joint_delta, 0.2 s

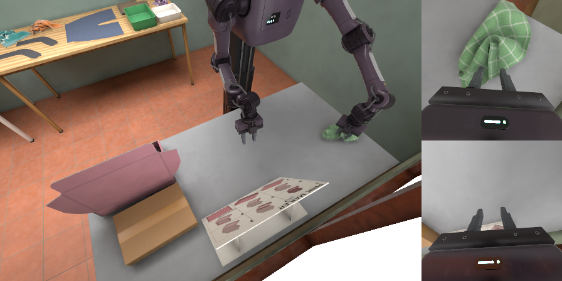R joints -17 -8 16 119 -37 -88 28, 386 -250 140, 21 0 -98, 16 99 3, 40. L joints 52 19 -66 39 -72 -39 29, 532 248 37, -7 20 -98, 95 32 0, 38. Torso joints 871. Base. Camera 774 -606 885, -52 22 -83, 45 89 -4

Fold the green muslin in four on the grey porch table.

L503495499488503502493488
